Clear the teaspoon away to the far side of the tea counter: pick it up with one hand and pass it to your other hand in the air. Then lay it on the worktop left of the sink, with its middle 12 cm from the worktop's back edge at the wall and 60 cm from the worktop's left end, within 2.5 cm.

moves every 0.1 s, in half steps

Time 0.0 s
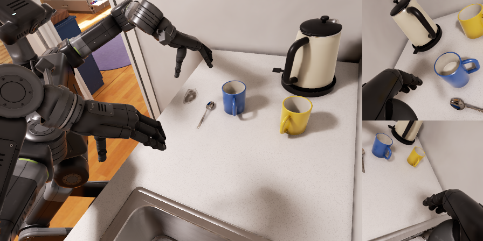C544 R456587323500600500596500529096t515488623i521606624m504606625r487607622l472604602e399588266 L490608418500600500404500471096t515512623i521394624m504394625r487393622l472396602e433577481

R498498502 L498498502
hold
Li501500500r500511501l500502501
Li502500500m501500500r500542494l502524507
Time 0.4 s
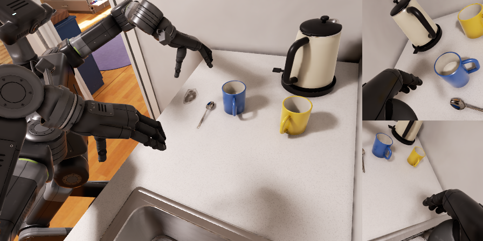C544 R456587323500600500596500529096t515488623i521606624m504606625r487607622l472604602e399588266 L490608418500600500404500471096t515512623i521394624m504394625r487396622l472396603e433577481

Li502500500m502500500r502563467l506554496
Lr503550448l507561468
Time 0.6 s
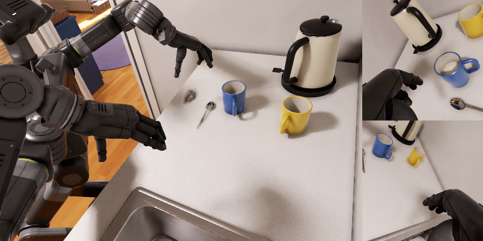C544 R456587323500600500596500529096t515488623i521606624m504606625r487607622l472604602e399588266 L490608418500600500404500471096t515512623i523395624m505394625r488438613l474424609e433577481

Ll505538455
Ll501511465
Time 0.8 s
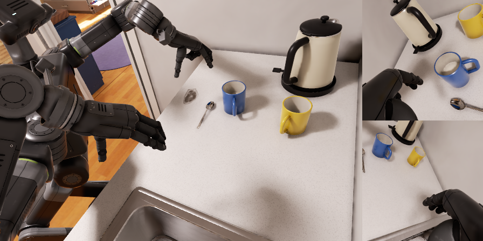C544 R456587323500600500596500529096t515488623i521606624m504606625r487607622l472604602e399588266 L490608418500600500404500471096t515512623i523394624m506394625r490460575l479462577e433577481

Ll500500486
Lr500500495l501500495
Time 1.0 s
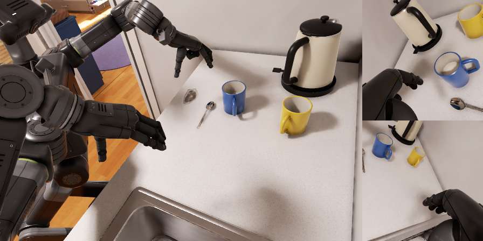C544 R456587323500600500596500529096t515488623i521606624m504606625r487607622l472604602e399588266 L490608418500600500404500471096t515512623i523394624m506394625r490460571l478462563e433577481

Ll501499497
Ri501500500r500489501l500498501 Lr500500498l501500498
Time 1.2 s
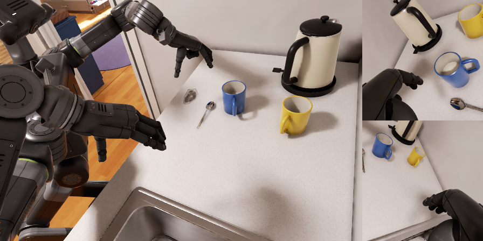C544 R456587323500600500596500529096t515488623i521606624m504606625r487607622l472604602e399588266 L490608418500600500404500471096t515512623i523394624m506394625r490460567l479462561e433577481

Ri502500500m501500500r500458494l502476507 Lr500500499l500499499
Ri502500500m502500500r502437467l506446496
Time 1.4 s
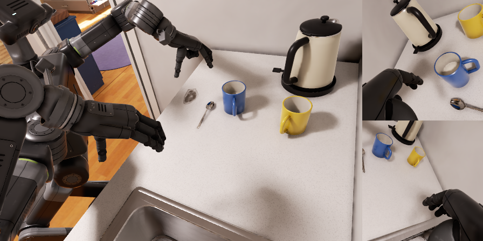C544 R456587323500600500596500529096t515488623i522605624m504606625r487589622l472597606e399588266 L490608418500600500404500471096t515512623i523394624m506394625r490460567l479462560e433577481

Rm502500500r503450448l507439468
Rl505462455
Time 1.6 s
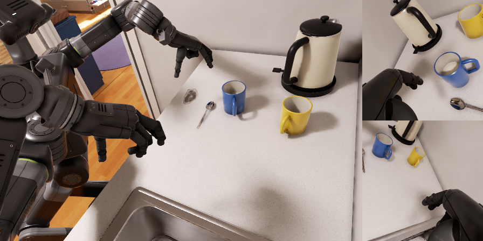C544 R456587323500600500596500529096t515488623i523605624m506606625r489543590l477549597e399588266 L490608418500600500404500471096t515512623i523394624m506394625r490460566l479461560e433577481

Rl501489465
Rl500500486
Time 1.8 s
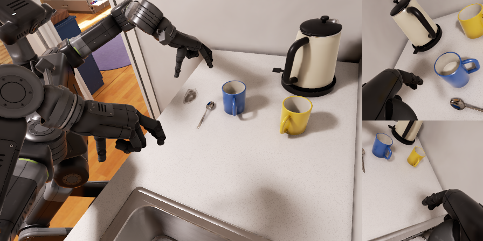C544 R456587323500600500596500529096t515488623i523606624m506606625r490540571l479538566e399588266 L490608418500600500404500471096t515512623i523394624m506394625r490460566l479461560e433577481

Ri500498501r500501495l500501494 Li500502501
Rt500506501i500491501m500494500 L500508500500504500500t500495501i500508501m500505500
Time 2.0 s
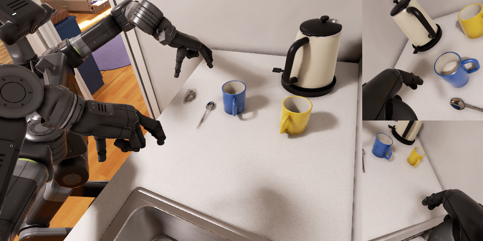C544 R456587323500600500596500529096t515488623i523605624m506606625r490540569l478538562e399588266 L490608418500600500404500471096t515512623i523395624m506394625r490460566l479461560e433577481

Rt500511501i500486501m500488500 L502522498500510500500
Rt500512501i501488500m500488500r500500499 L505542495500520500500t500496501m500505500
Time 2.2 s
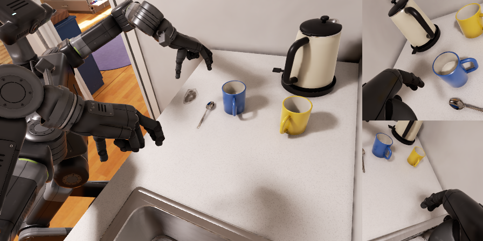C544 R456587323500600500596500529089t515494624i523596626m506600625r490541567l478539560e399588266 L490610418500600500404500474093t515508624i523402626m506398625r490460566l479461560e433579482

Rt500513500i501490500m500488500 L507556495500528500500t500497501i501499500m501500500
Rt500512500i500489500m500488500 L509566494500534502500t500491502i500503501m500503501r500500499l500500499
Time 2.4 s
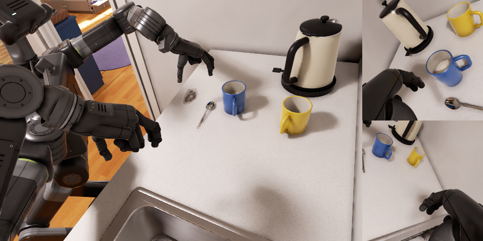C544 R456587323500600500596500529074t515501624i524589626m506593625r490540566l478539560e399588266 L491615417500600500402500482092t515507624i523402625m506399625r490460566l479461560e433582484

Rt500513500i500489500m500488500 L509570494498538502500t500497500i500501500m500503500
Rt500513500i500489500m500488500 L507570495498540500500t500495501i500503500
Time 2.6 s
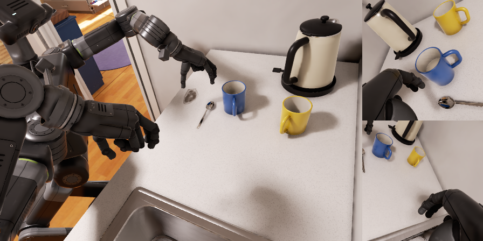C544 R456587323500600500596500529059t515509624i524582626m506584625r490540566l478539560e399588266 L492622416499600500400499495084t515502625i523404626m506401626r490460566l479461559e433587486

Rt500511500i500488500m500488500 L505570495498540500500t500487501i500507501m500507500r500499498l500500498
Rt500510500i500488500m500488500 L504560497500536500500t500502500i500499500m501500500r500500501l500500501
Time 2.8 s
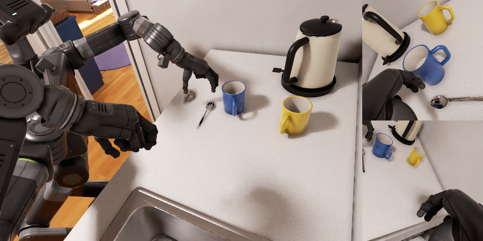C544 R456587323500600500596500529044t515517624i524575626m506577625r490540566l478539560e399588266 L493629416499600500400499508079t515498626i523406626m506403625r490460565l479461559e433591488

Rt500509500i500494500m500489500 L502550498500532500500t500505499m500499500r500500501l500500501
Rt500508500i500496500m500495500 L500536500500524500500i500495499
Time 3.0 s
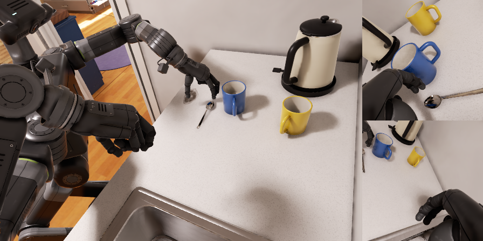C544 R456587323500600500596500529031t515522624i524568626m506569626r490540566l478539560e399588266 L493634415499600501402498519082t515500626i523405626m507403626r490460566l479461559e433595490

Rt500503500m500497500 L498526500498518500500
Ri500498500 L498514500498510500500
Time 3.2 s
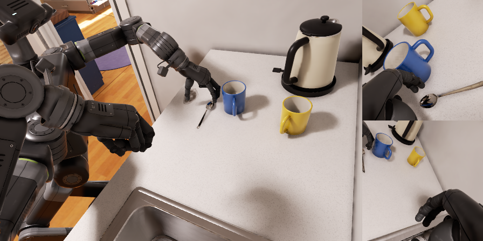C544 R456587323500600500596500529026t515526624i524567626m506567625r490540566l478539560e399588266 L493637415498600501403498526085t515503625i523403626m506403625r490460566l479461560e432597491

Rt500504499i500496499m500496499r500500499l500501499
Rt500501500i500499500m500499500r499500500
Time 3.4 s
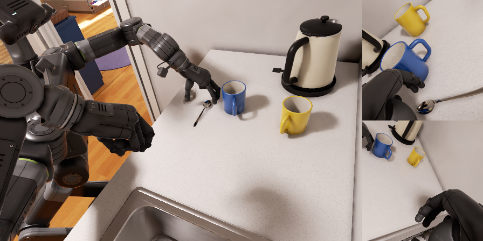C544 R456587323500600500596500529024t515527624i524566625m506566625r490540566l478539560e399588266 L493638415498600500404498528086t515503625i523403625m506402625r490460566l479461560e432598491

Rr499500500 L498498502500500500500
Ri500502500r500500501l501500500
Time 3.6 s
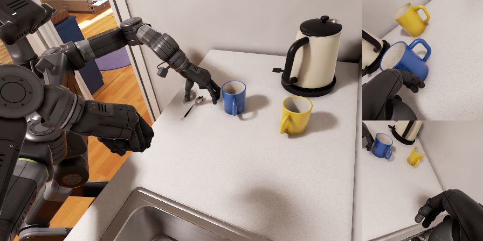C544 R456587323500600500596500529023t515527624i524565626m506565625r490540566l478540559e399588266 L493638415498600500404498528086t515503625i523403625m506402625r490460566l479461560e432598491

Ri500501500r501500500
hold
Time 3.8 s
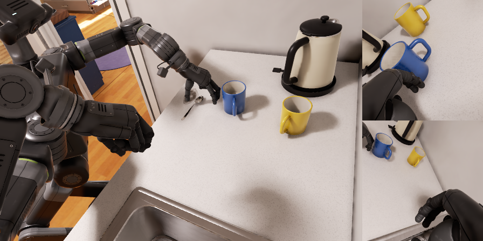C544 R456587323500600500596500529024t515527624i524566625m506566625r490540566l479540559e399588266 L493638415498600500404498528086t515503625i523403625m506402625r490460566l479461560e432598491

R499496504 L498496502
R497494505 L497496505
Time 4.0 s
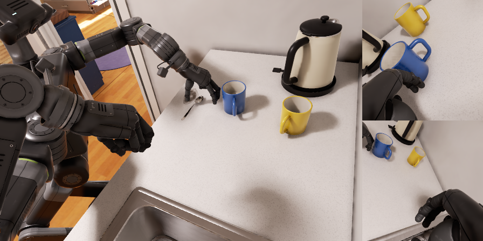C544 R456587323500600500596500529024t515527624i524566626m506566625r491540566l479539559e399588266 L493638415498600500404498528086t515503625i523403625m506402625r490460566l479461560e432598491

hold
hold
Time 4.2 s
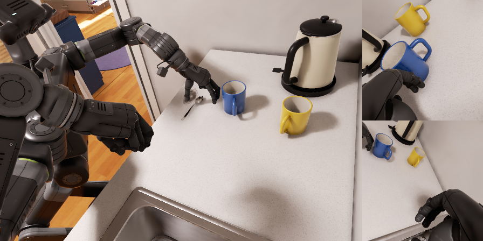C544 R456587323500600500596500529024t515527624i524566626m506566625r491540566l479539559e399588267 L493638415498600500404498528086t515503625i523403625m506402625r490460566l479461560e432598492

hold
L497498505500506500500t500499500i500503500m500503500
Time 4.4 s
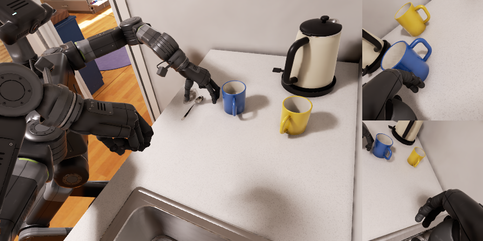C544 R456587323500600500596500529024t515527624i524566626m506566625r491540566l479539559e399588267 L493638415498600500404498528086t515503625i523403625m506403625r490460566l479461560e432598492

L494496511500512500500t500493500i500509500m500509500
L491496520500520500500t500490500i500511500m500512500
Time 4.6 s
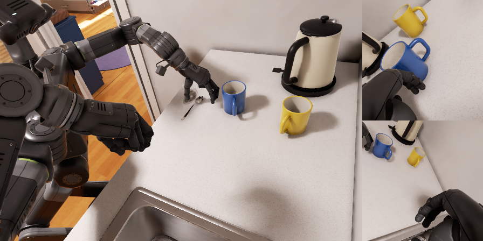C544 R456587323500600500596500529024t515527624i524566626m506566625r491540566l479539559e399588267 L492638416498600501406498533075t515499625i523409626m506408625r490460566l479461560e431598493

L488498525500524500500t500491499i500511500m500512500
L487500527500530500500t500492499i500510500m500511500
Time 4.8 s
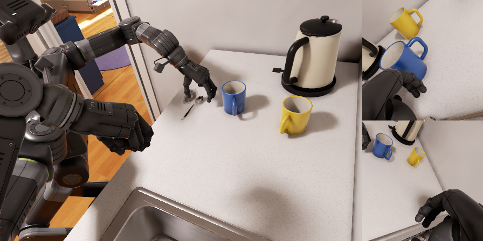C544 R456587323500600500596500529024t515527624i524566626m506566625r491540566l479539559e399588267 L491638419498600501409498541062t515493625i523416626m506416626r490460566l479461560e430598496

L487500527500532500500t500491500i500504500m500505500
L489500526500530500500t500496500i500504500m500503500
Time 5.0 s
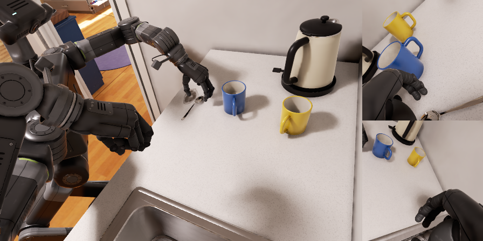C544 R456587323500600500596500529024t515527624i524566626m506566625r491540566l479539559e399588267 L490638421498600501414498551053t515488625i523419626m506420626r490460566l479461560e428599499

L490502522500524500500t500496500
L491502516500518500500m500503500
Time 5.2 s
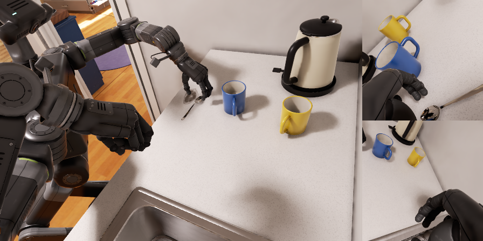C544 R456587323500600500596500529024t515527624i524566626m506566625r491540566l479539559e399588267 L489638423499600502418498557051t515486624i523421626m506421626r490460566l479461560e426600501

L492502512500512500500t500490499i500505499m500506499r500499498l500500498
Lt500499500i500501500m500501500r499500500l501500500
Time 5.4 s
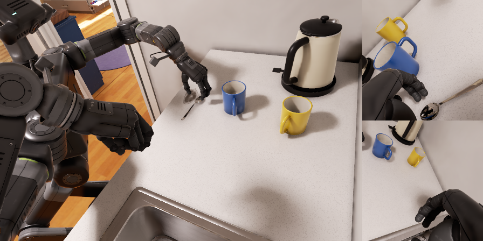C544 R456587323500600500596500529024t515527624i524566626m506566625r491540566l479539559e399588267 L489639424499600502420498560043t515482624i523423625m506424625r490459565l478461559e425601502

Li500499500m500498500r500500501
Lr500500501l500500501
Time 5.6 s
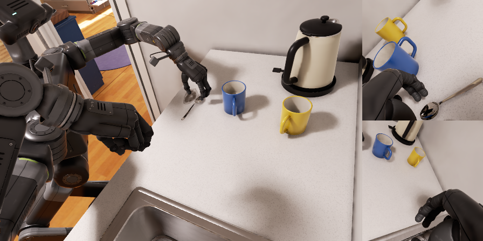C544 R456587323500600500596500529024t515527624i524566626m506566625r491540566l479539559e399588267 L489639424499600502420498560047t515484624i523422625m506422625r490460566l479461559e425601502

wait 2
L498500502t500499500i500501500m500501500
L499504504
